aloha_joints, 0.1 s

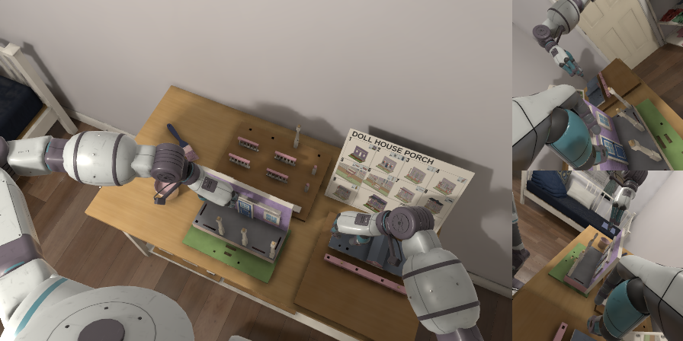R joints 51 75 -44 113 109 -70 -56, 513 -341 264, 0 0 -100, 11 99 0, 11, tips 22 36 153, 23 80 155, 9 55 93. L joints 94 55 -92 129 84 -45 -21, 497 45 281, 20 -5 -98, 0 100 -5, 10, tips 22 -36 153, 23 -80 155, 9 -54 92. Torso joints 554. Base. Camera 79 -208 1441, 42 15 -89, 32 -95 0
[1.639, 0.965, -1.614, 2.246, 1.473, -0.784, -0.367, 0.09, 0.022, -0.036, 0.153, 0.023, -0.080, 0.155, 0.009, -0.054, 0.092, 0.895, 1.316, -0.767, 1.974, 1.901, -1.216, -0.969, 0.10, 0.022, 0.036, 0.153, 0.023, 0.080, 0.155, 0.009, 0.055, 0.093, 0.554, 0.000, 0.000, 0.000]

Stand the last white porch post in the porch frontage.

[1.670, 0.904, -1.578, 2.134, 1.581, -0.822, -0.439, 0.14, 0.022, -0.031, 0.153, 0.023, -0.084, 0.155, 0.009, -0.054, 0.092, 0.892, 1.313, -0.770, 1.972, 1.900, -1.215, -0.970, 0.09, 0.022, 0.035, 0.153, 0.023, 0.080, 0.155, 0.009, 0.055, 0.093, 0.555, 0.000, 0.000, 0.000]
